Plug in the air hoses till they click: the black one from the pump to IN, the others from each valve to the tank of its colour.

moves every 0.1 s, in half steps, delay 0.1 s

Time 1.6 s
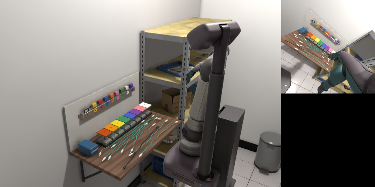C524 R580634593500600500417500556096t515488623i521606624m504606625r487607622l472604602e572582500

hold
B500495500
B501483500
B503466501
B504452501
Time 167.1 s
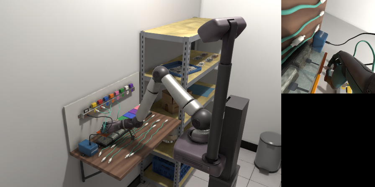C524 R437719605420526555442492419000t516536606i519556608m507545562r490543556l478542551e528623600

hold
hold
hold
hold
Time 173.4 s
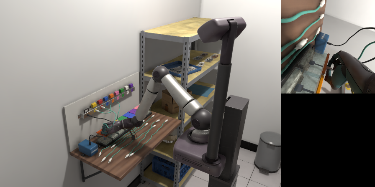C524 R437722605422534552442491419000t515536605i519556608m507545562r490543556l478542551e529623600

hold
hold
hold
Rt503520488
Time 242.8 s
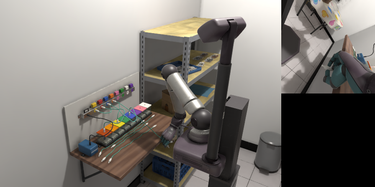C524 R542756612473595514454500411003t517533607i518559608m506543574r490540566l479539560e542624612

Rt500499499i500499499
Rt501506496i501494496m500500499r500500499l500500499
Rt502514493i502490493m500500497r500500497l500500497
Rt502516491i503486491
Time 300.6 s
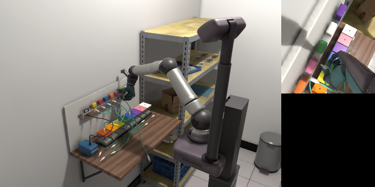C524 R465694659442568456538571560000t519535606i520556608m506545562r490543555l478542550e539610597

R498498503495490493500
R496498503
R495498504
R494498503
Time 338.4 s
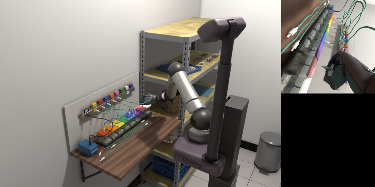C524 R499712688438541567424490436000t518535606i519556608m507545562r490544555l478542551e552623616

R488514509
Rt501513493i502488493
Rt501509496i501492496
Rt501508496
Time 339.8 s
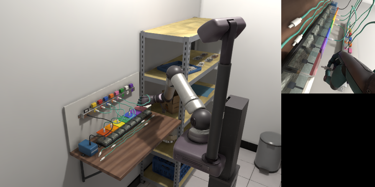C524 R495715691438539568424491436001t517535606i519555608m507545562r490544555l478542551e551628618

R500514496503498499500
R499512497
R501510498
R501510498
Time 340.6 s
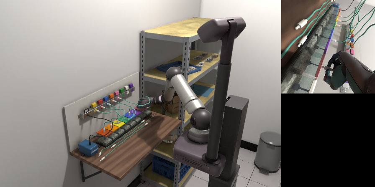C524 R495719691438538568424492435001t517535606i519555608m507545562r490544555l478542551e550630619

R501510498t501510495
Rt502512494i502490494
Rt502513494i502488493
Rt503515493i501487492
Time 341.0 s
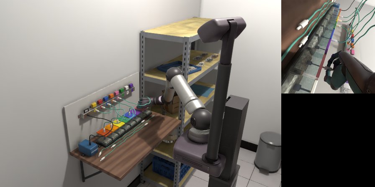C524 R495720691438538568424492435000t516535606i522555608m507545562r490544555l478542551e550631619

Rt503516491i500486491
Rt504517490i502484490
hold
hold
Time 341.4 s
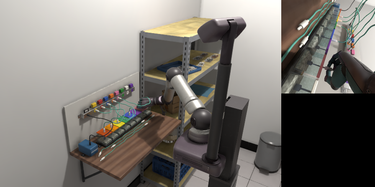C524 R495720691438538568424492435000t515535606i519555608m507545562r490544555l478542551e550631619

R502502497495500504500
R502504497493500508500t505521487i504482487
R504508497492502509500i504481487
R504512497
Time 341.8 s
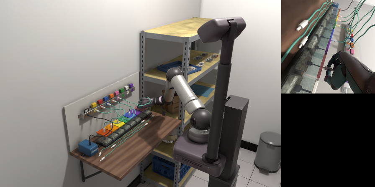C524 R495720691437538567424489435000t515535606i519555608m507545562r490544555l478542551e551632620

R504516497
R504518497i504481486
R506522497500500500500
R506524497
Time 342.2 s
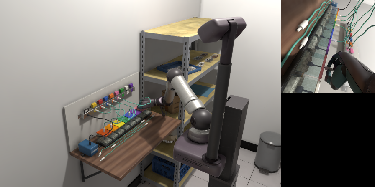C524 R495721691436538567424487436000t514536606i519555608m507545562r490544555l478542551e552633621

hold
hold
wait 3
R507522499
R507526499
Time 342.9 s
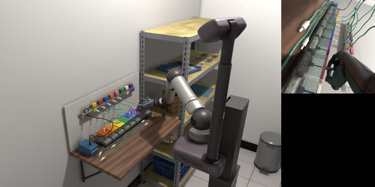C524 R495722691436537567424487436000t513536605i519556608m507545562r490544555l478542551e552634621

hold
hold
hold
hold
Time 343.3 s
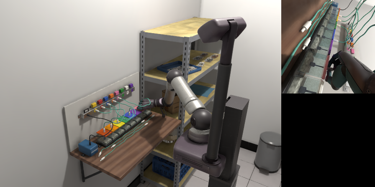C524 R495723691436537567425486436000t513536605i519556608m507545562r490544555l478542551e552635622

hold
R507504499
R507494499
R507492499
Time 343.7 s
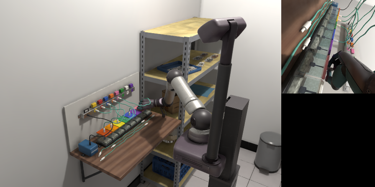C524 R495723691436538567424486436000t513536605i519556608m507545562r490544555l478542551e552635622

hold
hold
hold
hold
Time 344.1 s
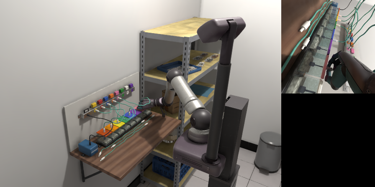C524 R496722691436538567424487436000t515536606i519556608m507545562r490544555l478542551e552634621

hold
Rt505521487i504480486r499500500
Rt505517490i503484489m500500502r499499502l501499501
Rt504506496i501495495m500499506r500496504l501497503
R505496498t503497500i499505499m500499511r500498508l501498507
Rt503494502i499507500r500499508l500499505
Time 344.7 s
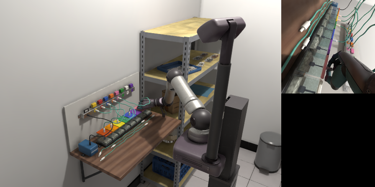C524 R496722691436538567424487436000t515536606i519556608m507544565r490542557l479541552e552634621

Rt502493502i499507500r500500506l500499504
Rt500496500r500500502l500500503
Rt500500499i500501500r500500501l500500504
Ri500499500m500500501r500500501l500500504
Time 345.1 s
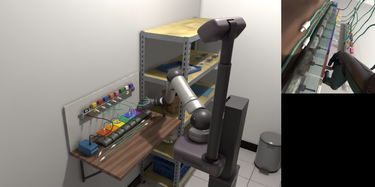C524 R497722691437538567424487436009t518530607i518564608m507544574r490540565l479539558e552634621

hold
hold
R499490497505500496500
R497478496508500491500l501500500
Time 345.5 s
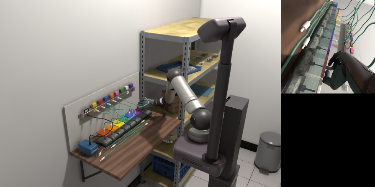C524 R496722691437538567424487436008t518531606i518563608m507544574r490540566l479539562e552634621

R497468494512500486500
R497462494513500485500l501500499
R498468495511500488500
R499478497507500492500l500500498
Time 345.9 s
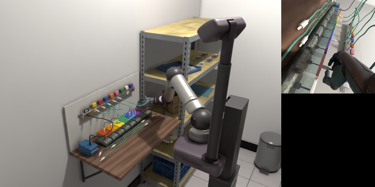C524 R496719691439538569424494436008t518531606i518563608m507544574r490540566l479539562e550630619

hold
hold
Rl500500499
hold
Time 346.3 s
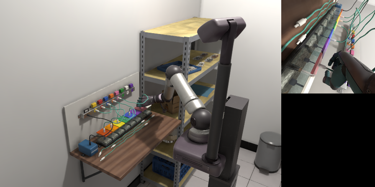C524 R496716691440538570424498435008t518531606i518563608m507544574r490540566l479539560e549627617

R502498497t500497500i500502500
R506494490
R514488483
R525480468
R537476459
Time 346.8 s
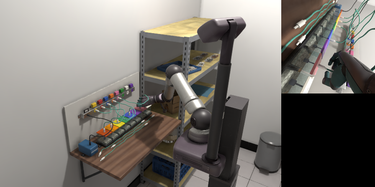C524 R497715690440538570424498435011t518528606i518565608m507544574r490540566l479539559e550626616

R547478449
R557484440
R570490425
R585494410
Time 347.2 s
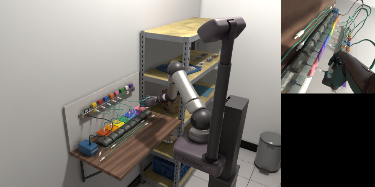C524 R504712682440538570424499436011t518528606i518565608m507544574r490540566l479539559e552620613

R596498398
R602500392498500499500
R601502389490502494500
R598502387476504486500
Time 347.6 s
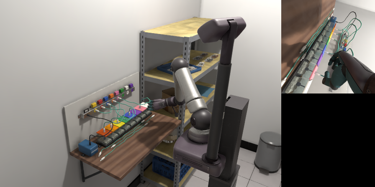C524 R518712668440538570423499436011t518528606i518565608m507544574r490540566l479539559e556613610

R584502382462506478500
R566502374450510470500
R539506366443512466500
R509510361441516462500
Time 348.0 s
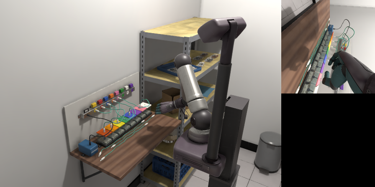C524 R531714650448557564421495439011t518528606i518565608m507544574r490540566l479539559e559605604

R476514363442518461500
R449516366442520461500
R430518371446522461500
R420520377448522462500
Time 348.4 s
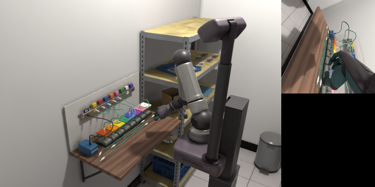C524 R528717629467582546415495448011t518528606i518565608m507544574r490540566l479539559e555595589

R414520379452524464500
R413520380454526467500
R413520380458528469500
R413522380459530470500
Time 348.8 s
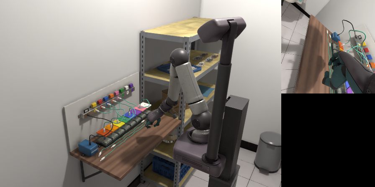C524 R516721610489596526408500460011t518528606i518565608m507544574r490540566l479539559e550591576

R413522380462530474500
R412524382465532476500
R413524380468534480500
R413524380470536483500
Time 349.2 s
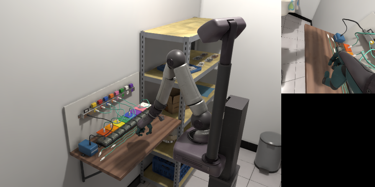C524 R503725591505600507404507474011t518528606i518565608m507544574r490540566l479539559e545591568

R416524380471536486500
R416524380474536490500
R415524381476538493500
R414524383477538496500
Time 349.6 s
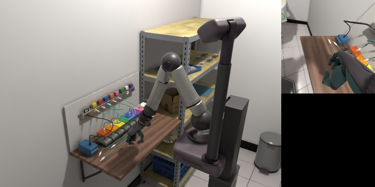C524 R490728573513599491401512491011t518528606i518565608m507544574r490540566l479539559e538593563

R407526395478540502500
R401526410479540504500
R401526440480540507500
R403524469481540510500
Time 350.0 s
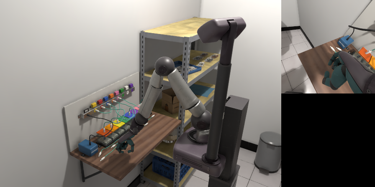C524 R476732556510597477401512510011t518528606i518565608m507544574r490540566l479539559e530597558

R409520499481540514500e444546478
R412518522481540517500
R417516538481538521500
R419516546481538521500
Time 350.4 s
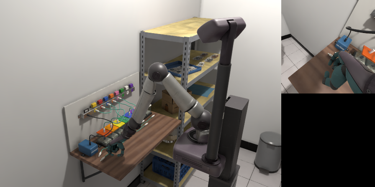C524 R461736555498594466405508530011t518528606i518565608m507544574r490540566l479539559e521604555

R428514547483534522500
R437512543484530521500
R456508530488522516500
hold
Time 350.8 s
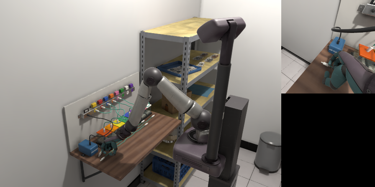C524 R449738561482590460411502545011t518528606i518565608m507544574r490540566l479539559e515611556

hold
hold
hold
hold
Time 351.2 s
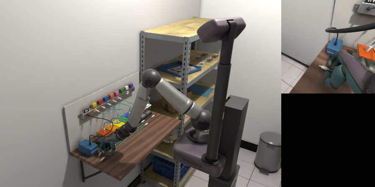C524 R446738563477588459413500549011t518528606i518565608m507544574r490540566l479539559e513613557

hold
hold
R503500502
hold
hold
R503498502
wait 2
R491516492
R478536486
R475550484502498501500
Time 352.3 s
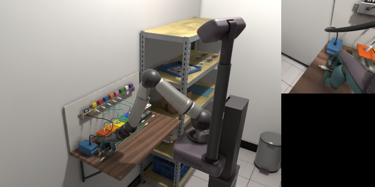C524 R446739563477588459413500549011t518528606i518565608m507544574r490540566l479539559e513613557

R480550487e463550484
R490536494e474536485
hold
hold
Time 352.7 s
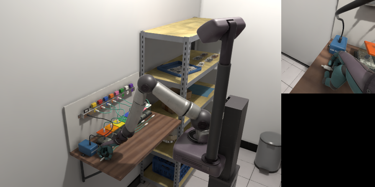C524 R443746561477588459412500548011t518528606i518565608m507544574r490540566l479539559e507620555

Ri499501500
Rt499500501
hold
hold
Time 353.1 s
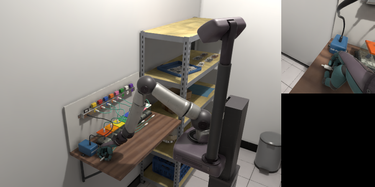C524 R442747561477588459412499548011t518528606i518565607m507544574r490540566l479539559e507621554

hold
Rt498500501i499501501
hold
hold
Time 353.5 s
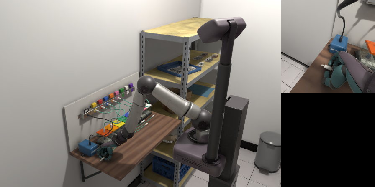C524 R442747561477588459412499548011t518528606i517565607m507544574r490540566l479539559e507621554

R504504500
hold
hold
Rt499505501i501495501
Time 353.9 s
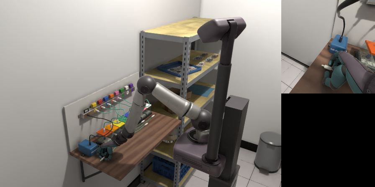C524 R442747561477588459412499548012t518528606i517566608m507544574r490540566l479539559e507621554

Rt499505500i500495500
Ri501495500
Ri501495500
Ri501495500
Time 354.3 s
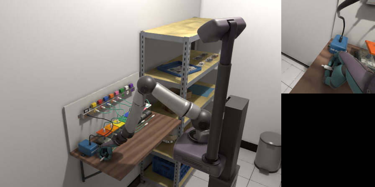C524 R442747561477588459412499548006t518532606i518562608m507544574r490540566l479539559e507621554

Rt499502500i500495500
Rt500503500i500497500
R504504500t500502499i500496498m500500499r500500499
Rt501509496i502490495m500500497r500500497l500500498
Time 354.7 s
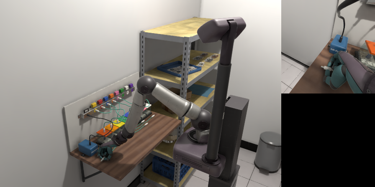C524 R442747560477588459412499548002t518534606i519557608m507544574r490540566l479539559e507621554

Rt501515492i503485491
Rt501516492i503485491m500500497r500500497l501500497
Rt501516491m500500497r500500497
Ri503485490m500500497r500500497l501501498
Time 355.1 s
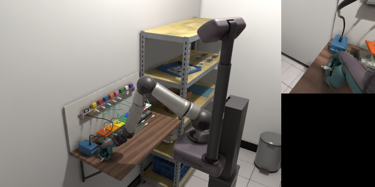C524 R442747561477588459412499548000t518535606i519556607m507544571r490540563l479539557e507621554

Rt501516491m500500497r500500497l500500498
Rm500500497r500500497l500500498
hold
R506500501m500500497r500501497l500501498
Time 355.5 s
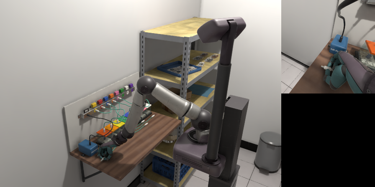C524 R442747560477588459412499548000t518535606i519556607m507544567r490540559l479539554e507621554

R510486499
R516468495499502497500m500500497l500501498
R534446489499508493500t501514492i503486491m500501498r499501499
R553428484498516487500t500510495i502490494m500501498l500501499
